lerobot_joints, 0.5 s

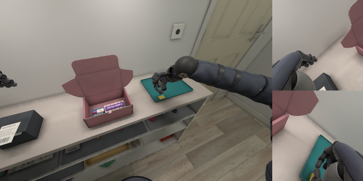R joints 88 52 -80 119 64 -74 51, 522 -150 901, 0 0 -100, 95 31 0, 0, tips 18 36 107, 19 52 108, 6 43 74, -10 40 66, -21 39 60. L joints 123 88 -76 129 92 -102 49, 365 368 1064, 0 0 -100, -98 -17 0, 96, tips 15 12 123, 21 -106 124, 4 -106 125, -13 -107 122, -28 -104 102. Torso joints 556. Base. Head -5 43. Camera 133 -7 1273, 73 -6 -68, -8 -100 0
{"right_j1.pos": 87.8, "right_j2.pos": 51.7, "right_j3.pos": -79.8, "right_j4.pos": 118.9, "right_j5.pos": 64.5, "right_j6.pos": -73.9, "right_j7.pos": 50.9, "right_grip.pos": 0, "right_thumb_x.pos": 17.7, "right_thumb_y.pos": 36.1, "right_thumb_z.pos": 106.7, "right_index_x.pos": 19.0, "right_index_y.pos": 51.8, "right_index_z.pos": 108.5, "right_middle_x.pos": 6.2, "right_middle_y.pos": 43.1, "right_middle_z.pos": 74.1, "right_ring_x.pos": -9.7, "right_ring_y.pos": 40.5, "right_ring_z.pos": 66.0, "right_little_x.pos": -21.2, "right_little_y.pos": 39.2, "right_little_z.pos": 59.8, "left_j1.pos": 122.9, "left_j2.pos": 88.1, "left_j3.pos": -75.7, "left_j4.pos": 129.2, "left_j5.pos": 92.2, "left_j6.pos": -102.1, "left_j7.pos": 48.9, "left_grip.pos": 100, "left_thumb_x.pos": 15.1, "left_thumb_y.pos": 12.0, "left_thumb_z.pos": 123.1, "left_index_x.pos": 21.1, "left_index_y.pos": -105.7, "left_index_z.pos": 124.2, "left_middle_x.pos": 4.0, "left_middle_y.pos": -106.2, "left_middle_z.pos": 125.3, "left_ring_x.pos": -12.5, "left_ring_y.pos": -106.9, "left_ring_z.pos": 121.6, "left_little_x.pos": -28.1, "left_little_y.pos": -104.4, "left_little_z.pos": 102.2, "t1.pos": 555.9, "forward.pos": 0.0, "left.pos": 0.0, "turn_left.pos": 0.0, "pan.pos": -4.5, "tilt.pos": 42.8}

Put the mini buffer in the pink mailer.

{"right_j1.pos": 83.7, "right_j2.pos": 58.5, "right_j3.pos": -80.2, "right_j4.pos": 117.9, "right_j5.pos": 64.0, "right_j6.pos": -67.7, "right_j7.pos": 44.0, "right_grip.pos": 0, "right_thumb_x.pos": 17.6, "right_thumb_y.pos": 39.7, "right_thumb_z.pos": 106.0, "right_index_x.pos": 19.6, "right_index_y.pos": 50.2, "right_index_z.pos": 106.9, "right_middle_x.pos": 6.1, "right_middle_y.pos": 43.2, "right_middle_z.pos": 74.4, "right_ring_x.pos": -9.7, "right_ring_y.pos": 40.4, "right_ring_z.pos": 66.1, "right_little_x.pos": -21.0, "right_little_y.pos": 39.2, "right_little_z.pos": 59.9, "left_j1.pos": 122.9, "left_j2.pos": 88.2, "left_j3.pos": -75.7, "left_j4.pos": 129.3, "left_j5.pos": 92.1, "left_j6.pos": -102.0, "left_j7.pos": 48.9, "left_grip.pos": 100, "left_thumb_x.pos": 15.1, "left_thumb_y.pos": 12.0, "left_thumb_z.pos": 123.1, "left_index_x.pos": 21.1, "left_index_y.pos": -105.7, "left_index_z.pos": 124.2, "left_middle_x.pos": 4.0, "left_middle_y.pos": -106.2, "left_middle_z.pos": 125.3, "left_ring_x.pos": -12.5, "left_ring_y.pos": -106.9, "left_ring_z.pos": 121.6, "left_little_x.pos": -28.1, "left_little_y.pos": -104.4, "left_little_z.pos": 102.2, "t1.pos": 556.5, "forward.pos": 0.2, "left.pos": 0.0, "turn_left.pos": 0.0, "pan.pos": -4.5, "tilt.pos": 42.8}
